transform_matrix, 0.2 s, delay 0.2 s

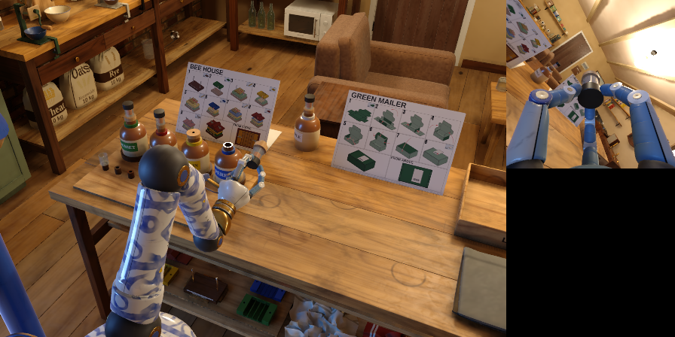R 595 -8 332, 96 0 26, -13 -87 47, 33, tips 0 -23 146, 20 13 146, -23 12 146. Base. Camera -365 -478 1118, 72 35 -60, 43 -90 0
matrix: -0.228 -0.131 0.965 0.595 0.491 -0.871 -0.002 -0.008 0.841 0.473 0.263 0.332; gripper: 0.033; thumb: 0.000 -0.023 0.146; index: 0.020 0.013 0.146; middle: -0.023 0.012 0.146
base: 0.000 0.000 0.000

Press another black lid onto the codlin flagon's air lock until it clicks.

matrix: -0.229 -0.131 0.965 0.595 0.492 -0.870 -0.002 -0.007 0.840 0.475 0.264 0.333; gripper: 0.018; thumb: -0.001 -0.008 0.140; index: 0.000 0.002 0.136; middle: -0.003 0.001 0.136
base: 0.003 0.029 0.000
